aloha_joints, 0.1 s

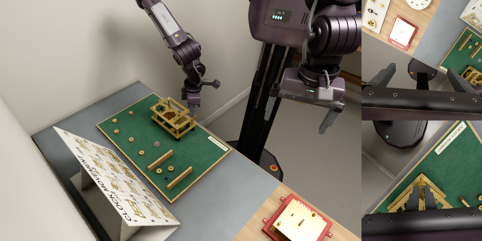R joints 74 70 -107 124 -65 -22 25, 313 -269 123, 0 0 -100, 91 42 0, 11. L joints 125 11 -120 79 -75 38 154, 539 63 407, 0 0 -100, 0 -100 0, 110. Torso joints 907. Base. Camera 999 -26 811, -64 -28 -71, -38 92 -2
[2.180, 0.189, -2.090, 1.378, -1.316, 0.656, 2.685, 1.00, 1.288, 1.223, -1.863, 2.160, -1.140, -0.386, 0.431, 0.10, 0.907, 0.000, 0.000, 0.000]

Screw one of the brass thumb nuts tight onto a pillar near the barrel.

[2.180, 0.184, -2.092, 1.369, -1.318, 0.661, 2.681, 1.00, 1.241, 1.217, -1.835, 2.139, -1.128, -0.399, 0.743, 0.10, 0.907, 0.000, 0.000, 0.000]
